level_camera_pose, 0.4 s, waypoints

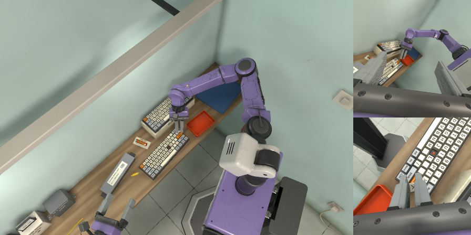R -18 1287 570, 2 84 -55, -100 0 -3, 15. L -227 991 166, 34 14 93, 88 -41 -26, 94. Base. Camera 1376, -2 89 45, 100 3 0
R495822392502584445400500497015 L443748291534514593588459474094 B500500500

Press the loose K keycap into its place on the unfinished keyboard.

R488824382525584451411500455013
